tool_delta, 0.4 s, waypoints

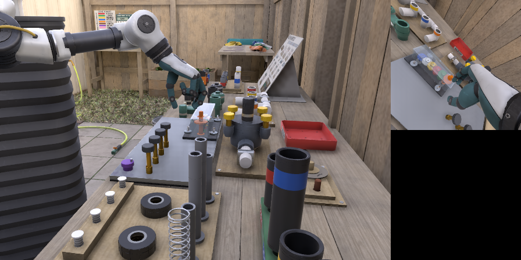R -27 210 821, 0 100 0, 99 0 10, 38, tips 15 20 125, 23 73 126, 6 74 125, -10 40 66, -21 39 60. Base. Camera 326, 0 33 94, 100 0 0

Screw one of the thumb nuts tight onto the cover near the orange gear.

R446447504500501475498t500502499i500500500m500499500r500500499l501500500 B500500500
